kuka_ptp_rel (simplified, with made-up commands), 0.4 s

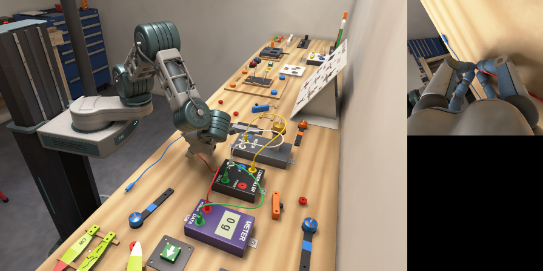R joints -22 61 44 100 -53 75 108, 446 19 25, -41 59 -69, -30 -81 -51, 9, tips 0 -12 155, 18 0 155, 0 17 156, -13 0 154. Torso joints 577. Base. Camera 677 -719 570, -22 81 -55, 96 26 1

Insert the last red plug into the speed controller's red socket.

PTP_REL {A1 0.46, A2 1.64, A3 -7.05, A4 4.78, A5 -2.25, A6 -5.23, A7 7.75}
GRIP(0.0)
SET_middle({middle_x 0.0, middle_y -1.1, middle_z -1.0})
